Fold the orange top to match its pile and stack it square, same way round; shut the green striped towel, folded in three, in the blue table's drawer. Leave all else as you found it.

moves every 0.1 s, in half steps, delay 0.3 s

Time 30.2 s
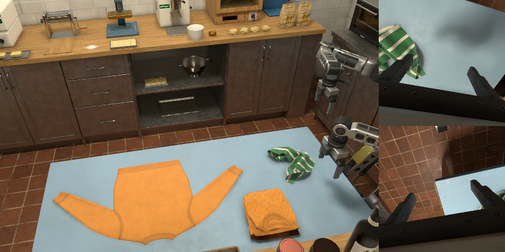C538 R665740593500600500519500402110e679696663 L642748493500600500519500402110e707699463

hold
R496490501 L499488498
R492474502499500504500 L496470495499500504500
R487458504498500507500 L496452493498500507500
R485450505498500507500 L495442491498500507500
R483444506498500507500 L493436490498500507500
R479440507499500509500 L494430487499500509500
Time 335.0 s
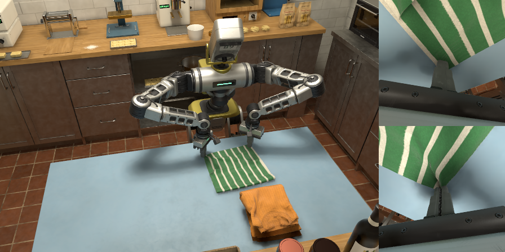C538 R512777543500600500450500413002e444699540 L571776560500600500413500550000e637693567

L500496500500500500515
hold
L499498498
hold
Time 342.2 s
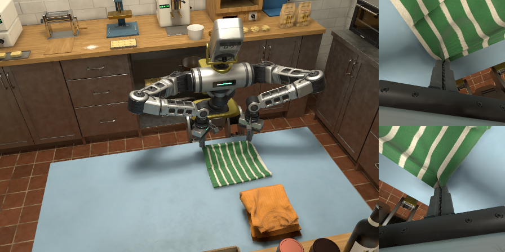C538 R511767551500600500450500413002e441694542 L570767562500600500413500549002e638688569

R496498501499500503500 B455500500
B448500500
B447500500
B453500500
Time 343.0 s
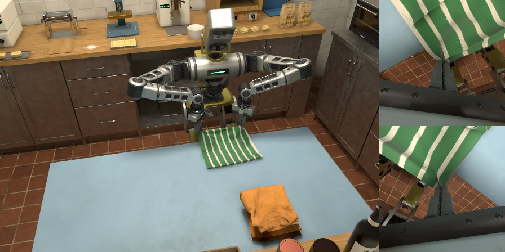C538 R505767582500600500450500413002e436694571 L564767593500600500413500549002e632688598

hold
hold
hold
hold
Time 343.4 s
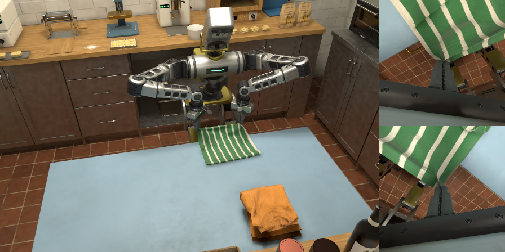C538 R505767585500600500450500413002e435694576 L564768596500600500413500549002e631688603

R501492496500500500500 L501492497500500500500
R502482493502500499500 L501482496
R503476489503500501500 L502476493502500499500
R502476487 L503476491504500501500
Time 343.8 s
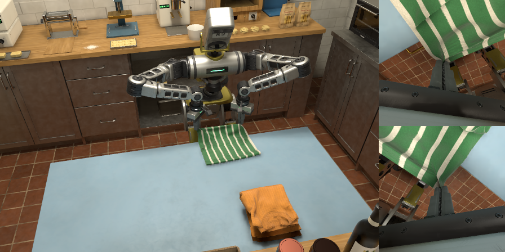C538 R505767585500600500451500413002e435694576 L564767596500600500413500549002e631688603

R503476484503500501500 L505476488
R505476482 L505476488502500499500
R504478480504500501500 L503478484504500499500
R505478477505500503500 L505480482504500501500
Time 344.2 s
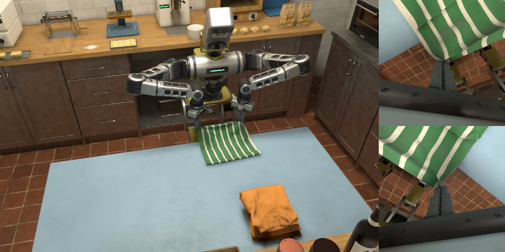C538 R505762583500600501451501413002e435692577 L564762595499600502413498549002e632686604

R506480473505500503500 L505482477506500500500
R507480468507500502500 L506482473506500500500
R505480465507500502500 L507482468507500502500
R507482462506500500500 L508482466507500502500
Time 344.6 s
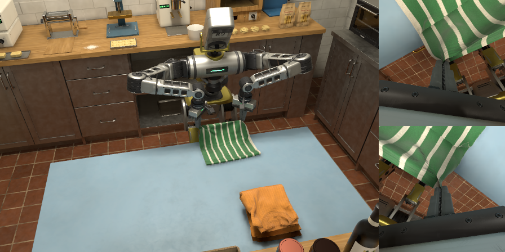C538 R507757578499600505450504413002e436691577 L565757591499600505413497549002e633685606

R509484462506498500500 L509486463506500500500
R510486459507498502500 L509490463506500500500
R510490459507500502500e524494488 L509494463509500501500
R509496462507500502500e524496488 L509498463509500501500
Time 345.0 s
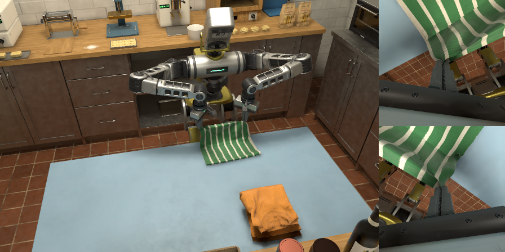C538 R508753571498600510450508414002e438690575 L566754585498600510413493549002e633685606

R508502460507500502500 L509504463509500501500
R508508460509500503500 L510508465509500501500
R509512462509500503500 L510514465511500501500
R509518463509500501500 L510516465511500501500
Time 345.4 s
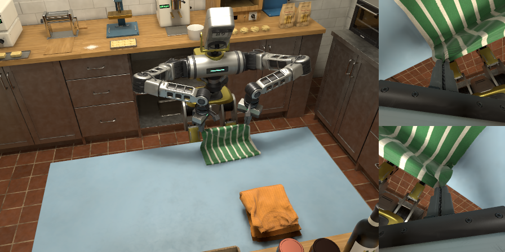C538 R511751561497599516451512414002e443689573 L568752575497599517413489549002e631687604

R509520462509500501500 L508520466509500501500
R507522462511500503500 L509520468509500501500
R508522466509500503500 L509520470509500501500
R509524468509500501500 L508520472509500501500
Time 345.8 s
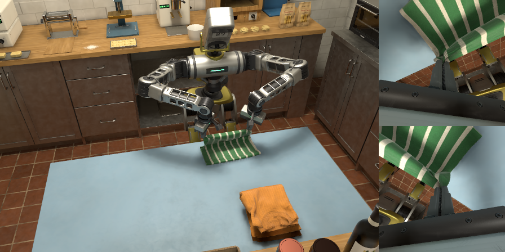C538 R513754552496597523451518415002e449692569 L570755568495597524413484547002e628690600

R507522470509500501500 L508520474509500501500
R505522471507500502500 L507522475509500501500
R506524473507500502500 L507522477509500501500
R505524477507500502500 L506522479507500502500
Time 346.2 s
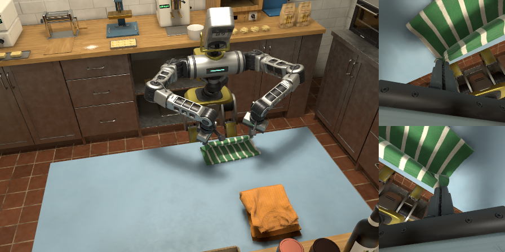C538 R515759545494595531450524417002e457696566 L572760561494595531414479546002e624695596

R504522480507500502500 L506520479506500500500
R504522480507500502500 L505520482506500500500
R505522482507500502500 L505520484504500501500
R505520484504500501500 L506520487504500501500
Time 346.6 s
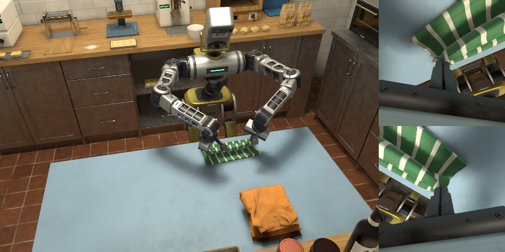C538 R516764540493593536450528418002e464701564 L573764557493593537414475545002e620699593

R504518486504500501500 L505518488504500501500
R502518487504500501500 L503516489504500501500
R500512494503500501500
R499502498
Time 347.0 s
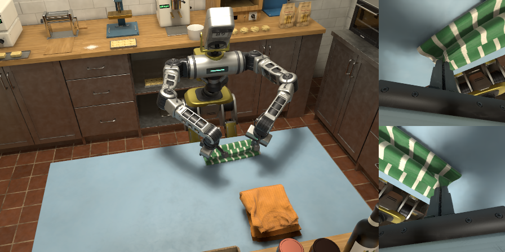C538 R517769535492591541449532420002e471705563 L574769553492591541414473544002e616703591

hold
hold
hold
hold
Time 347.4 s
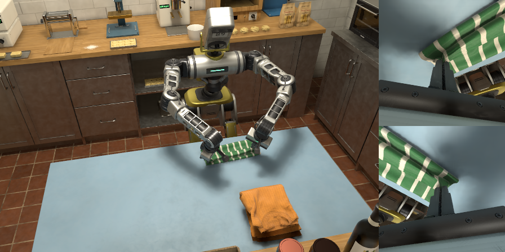C538 R517771534492590543449533420002e474707563 L575771551492590542414472543002e613705590

hold
R500500494 L502502493
R503502489 L503502489502500499500
R502502487 L503502489
R502502487 L503502489
R501500489 L503500489
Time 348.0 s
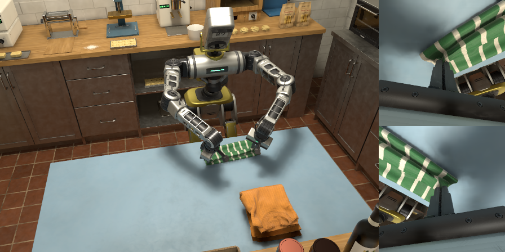C538 R518771533492590543449533420002e475707563 L575771550492590542414472543002e613705589

R501500491500500500510 L503500491500500500510
R499500492498500501507 L502500493497500499507
R500500494497500499504 L503500495497500499504
R498498494496500499500 L503498495496500499500
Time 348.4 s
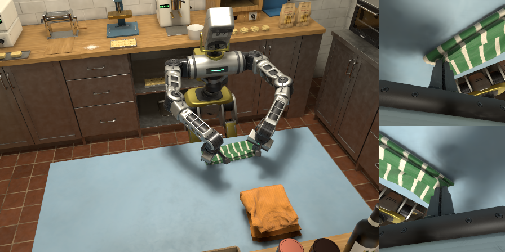C538 R518771531492590543449533420005e479708563 L575771548492590543414472543002e610706588

R496498493496500499514 L504498494496500499512
R496498493493500498500 L506498494494500500500
R498500492491500497506 L506498494489500499506
R495498491489500497500 L508498493489500497500
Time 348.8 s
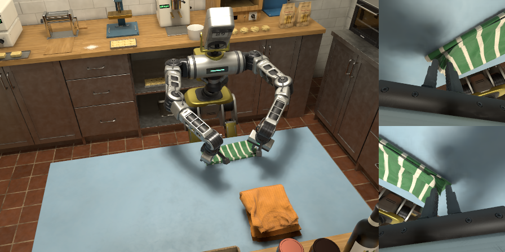C538 R518771529492591541449531420022e479708563 L576771547492591541414473544022e610706588

R492498488487500498500 L510498493489500497500
R491498484487500498500 L513498489487500498500
R489498480487500498500 L518498486484500497500e517482507
R488498476484500497500 L520500483484500497500
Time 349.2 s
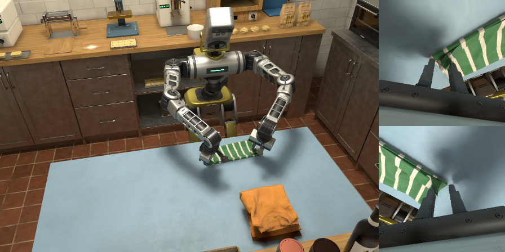C538 R517770527494594534450526418028e475706563 L578770545494594534414478545028e613704589

R488498475484500497500 L519498481485500499500
R489498480485500499500 L518498484484500497500
R489498485485500499500 L517496488486500496500
R491492490487500498500 L513492494489500497500
